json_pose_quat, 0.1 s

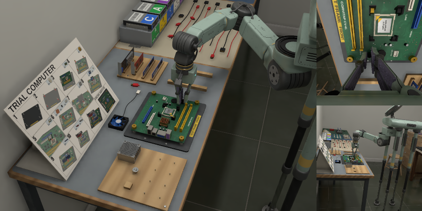R 578 45 39, 0 -1 -100, 100 -1 0, 9. Base. Camera 302 1089 936, 26 -71 -65, -94 -33 -1
{"arm": {"position": [0.578, 0.045, 0.039], "rotation": [0.001, 0.709, 0.705, -0.002], "gripper": 0.009}, "base": [0.000, 0.000, 0.000]}

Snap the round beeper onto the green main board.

{"arm": {"position": [0.578, 0.045, 0.041], "rotation": [0.000, 0.709, 0.705, -0.004], "gripper": 0.000}}
